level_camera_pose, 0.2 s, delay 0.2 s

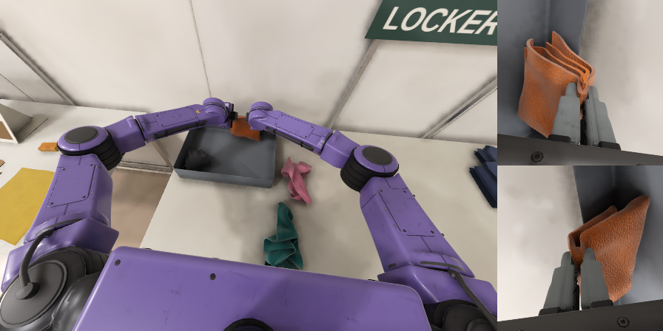R 30 527 589, -5 70 71, -9 71 -70, 10. L -70 528 601, 23 70 67, 9 -71 70, 9. Base. Head 7 57. Camera 1486, 0 84 54, 100 0 0
R508632397495570571491571430010 L482632400523570567509429570009 B500500500 E500500

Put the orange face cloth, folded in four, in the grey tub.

R506635387495570571491571430006 L481635390523570568509429570005
